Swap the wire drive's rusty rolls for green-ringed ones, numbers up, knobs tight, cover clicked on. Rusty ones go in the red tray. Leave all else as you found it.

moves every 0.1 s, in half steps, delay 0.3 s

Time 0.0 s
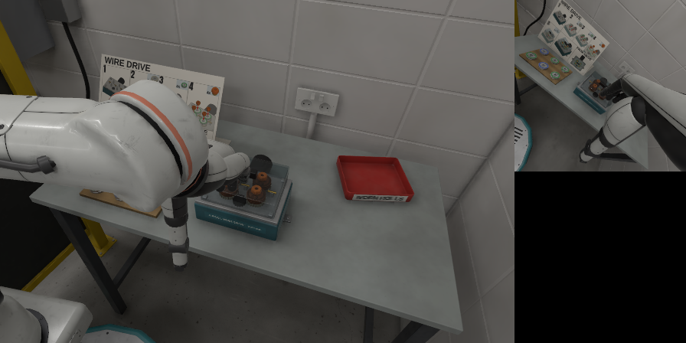C543 R481606332500600500517500599136t521485675i530648677m506649678r482650673l460647646e378552304

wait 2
Ri501500500m501500500r500485502l500497502
Ri503500500m502500500r501441491l502469509
Rm503500500r502416458l509424494
Ri503501500r503428424l511413455
Rr501466432l506444432
Rr501493463l502483450
R499500502r501500491l501500480
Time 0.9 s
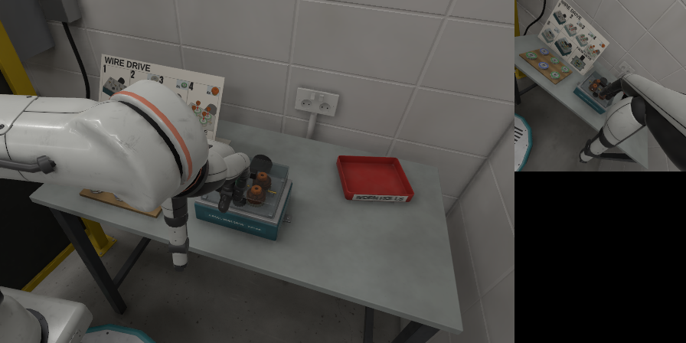C543 R481606332500600500517500599136t521485675i533648677m508649678r484575648l466591651e378552304

Rr501500498l501501494
R500494500l501501496
R500482500l500501496e500484500
R499468502e500466500
R497456500e500458500
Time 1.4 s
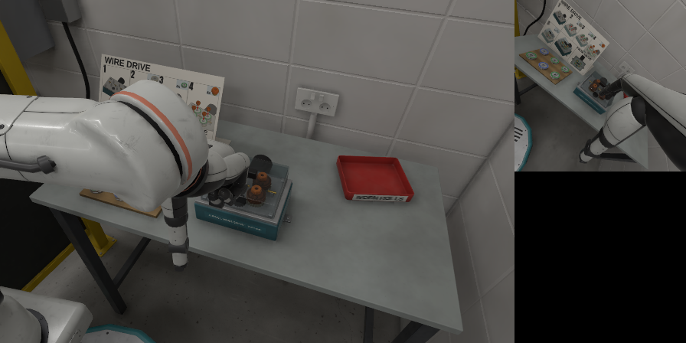C543 R481606332500600500517500599136t521484675i534648677m509649678r486557595l470555587e378552304

R498448499e500460500
R500450500e500460500
R499460502e500460500
R499462502e500458500
R499460502e500458500
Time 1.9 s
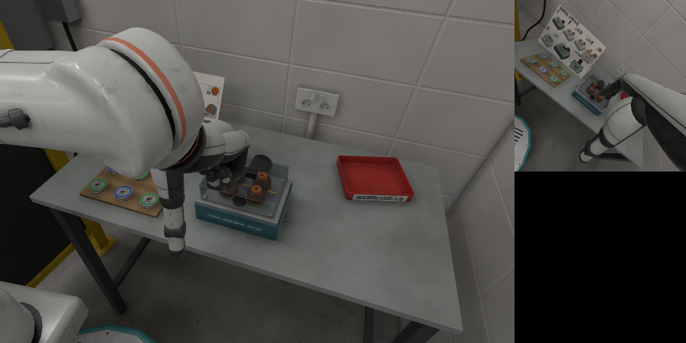C543 R481595332501600500517500599136t521484675i534648677m509649678r486557594l469555585e378544304

R499458502e500458500
R499458502e500460500
R498466499e500460500
R498482499e498468499
hold
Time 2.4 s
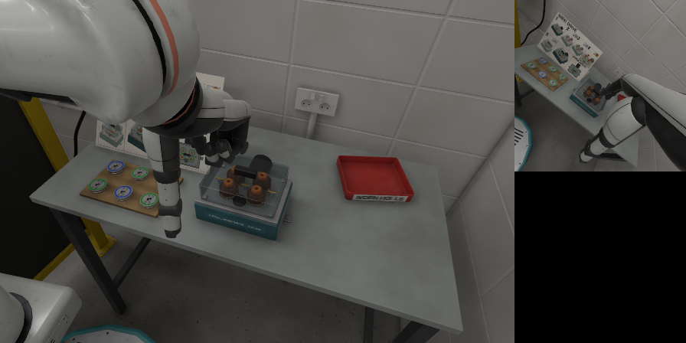C543 R481584332500600500517500599136t521484675i534648677m509649678r486557594l469555585e378532304

hold
R499498502
hold
hold
B500497500
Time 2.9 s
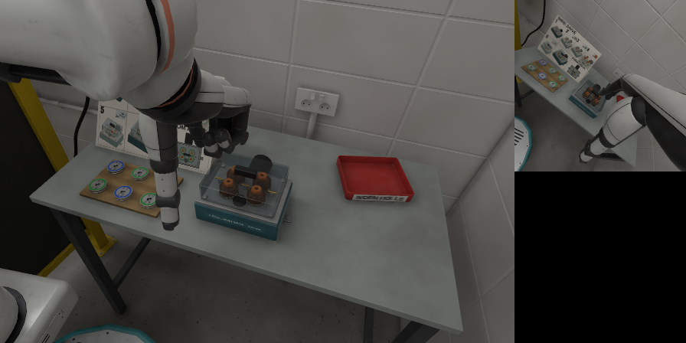C543 R481581332500600500517500599136t521484675i534648677m509649678r486557594l469555585e378526304

B500488500
B500474500
B500461500
B500451500
B500445500
